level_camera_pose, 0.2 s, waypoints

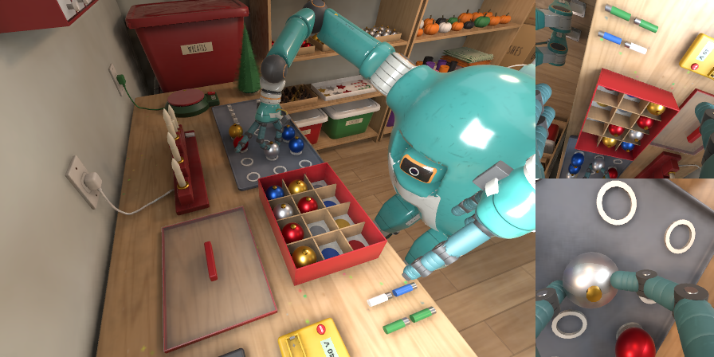R -26 477 648, -14 97 -19, -68 -24 -69, 96, tips 0 -61 145, 12 -3 136, -12 106 125. L 237 313 194, -16 97 21, -80 -1 -60, 126, tips 0 75 145, 12 -74 147, -12 -74 147. Base. Camera 534, -2 69 72, 100 4 0
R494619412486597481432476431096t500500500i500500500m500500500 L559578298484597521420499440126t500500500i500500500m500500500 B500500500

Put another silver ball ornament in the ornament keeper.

R494615412485597481432476431081t500509501i500493496m500499501
